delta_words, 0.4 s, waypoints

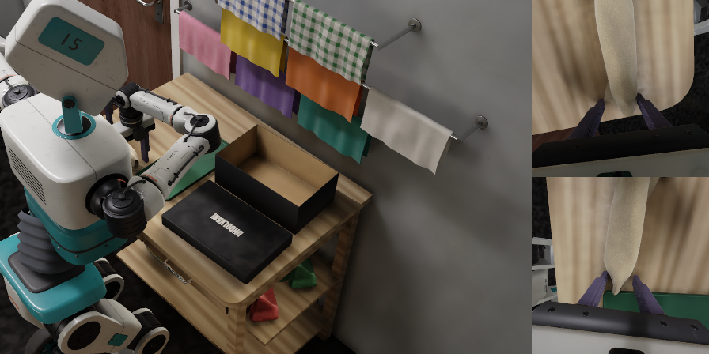R -299 1465 1542, 0 100 0, 73 0 68, 58. L -440 1464 1705, 0 100 0, -73 0 -68, 74. Base. Camera 1480, 5 70 72, 100 -7 0

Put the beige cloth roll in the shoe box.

R right 0 close 3 L left 1 near 1 close 3 B500500500
